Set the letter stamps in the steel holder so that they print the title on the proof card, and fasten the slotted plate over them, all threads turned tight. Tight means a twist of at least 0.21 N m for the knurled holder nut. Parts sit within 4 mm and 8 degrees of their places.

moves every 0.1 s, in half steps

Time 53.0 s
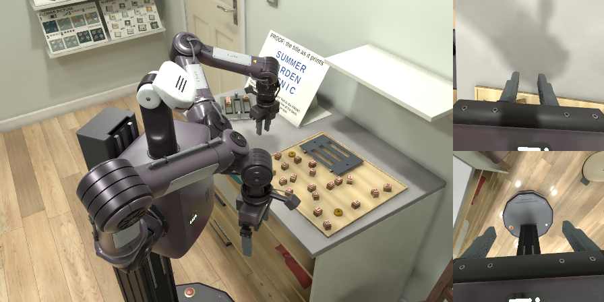C538 R509695415500600500459500409110e451607363 L529731571495600507578499562030e463636559

L556508374493472496500e552512520
L554514375493472496500e569512519
L554518375494470494500e580512517
L555516376494470494500e592510510
L548516388493474496500e590514505
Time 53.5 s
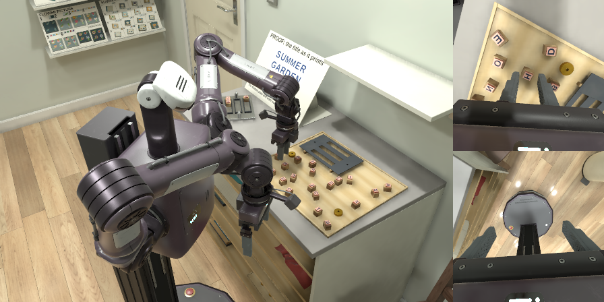C538 R510695415500600500459500409110e451607363 L543735540498600503560499580030e483640564

L537518407495480497500e580526505
L526514436498486496500e561522502
L513508466498492496500e534508496
L504504483498496499500e517498497
hold
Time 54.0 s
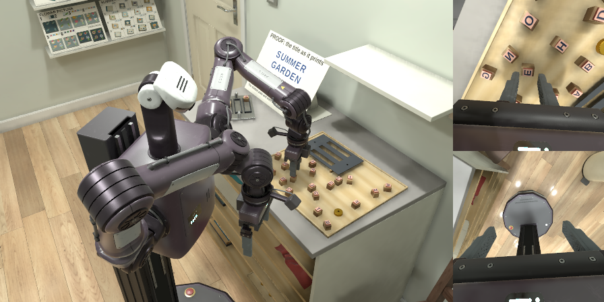C538 R509695415500600500459500409110e450607363 L552739521500600500547500588030e497643564

hold
hold
L497504501
L497512501501502498500
L497516501
